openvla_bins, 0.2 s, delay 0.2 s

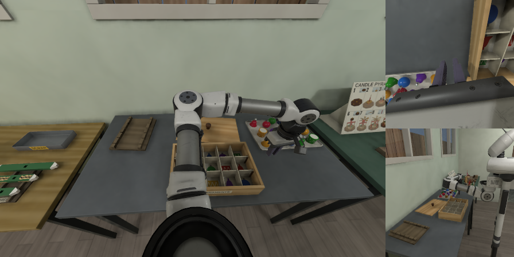R 346 105 563, 0 71 71, -98 14 -14, 16. Base. Camera 582, 0 -72 -70

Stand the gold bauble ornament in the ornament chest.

128 128 128 128 128 128 37 128 96 133
